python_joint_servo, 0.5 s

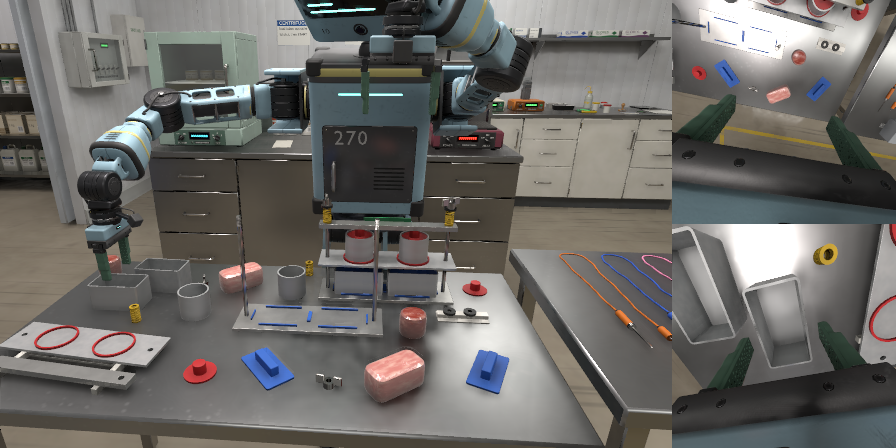R joints 98 74 -118 72 100 -62 -95, 400 -614 105, 0 0 -100, 100 0 0, 79. L joints 116 9 -72 65 97 -115 59, 495 56 503, 0 0 -100, 0 100 0, 110. Torso joints 510. Base. Camera 1336 8 587, -93 -8 -35, -8 100 0
right.servo_j([1.708, 1.286, -2.065, 1.248, 1.747, -1.077, -1.655])
right.gripper.move(0.079)
left.servo_j([2.029, 0.166, -1.261, 1.127, 1.693, -2.007, 1.034])
left.gripper.move(0.110)
torso.move(0.510)
base.move(0.000, 0.000, 0.000)

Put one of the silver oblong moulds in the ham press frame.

right.servo_j([1.674, 1.277, -2.065, 1.231, 1.753, -1.044, -1.665])
left.servo_j([2.029, 0.165, -1.261, 1.126, 1.693, -2.007, 1.033])
